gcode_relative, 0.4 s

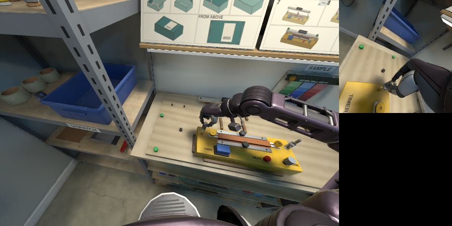R 397 -176 162, 0 0 -100, 71 71 0, 6, tips 12 25 104, 13 50 106, 5 37 54, -8 36 48, -18 35 44. Base. Camera 128 -8 546, 66 -4 -75, -7 -100 0

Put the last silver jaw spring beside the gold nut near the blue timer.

G91 G1 X0.2 Y0.5 Z-10.0 A0.0 B0.0 C0.0 S0.0
